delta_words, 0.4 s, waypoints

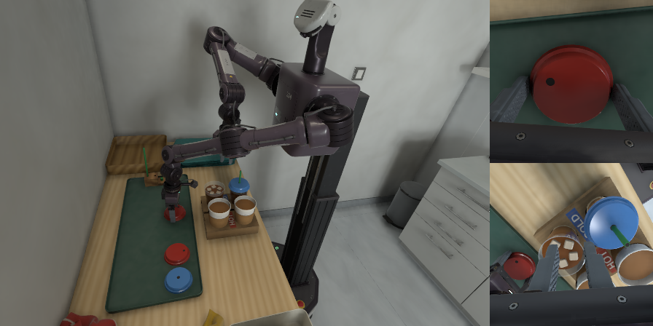R -24 598 924, 0 100 0, 95 0 -31, 27. L -231 819 829, 0 100 0, 8 0 -100, 92. Base. Camera 838, 5 55 83, 100 -9 0

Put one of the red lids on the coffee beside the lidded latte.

R left 99 down 51 away 42 cw 11 L right 1 up 29 close 2 B500500500
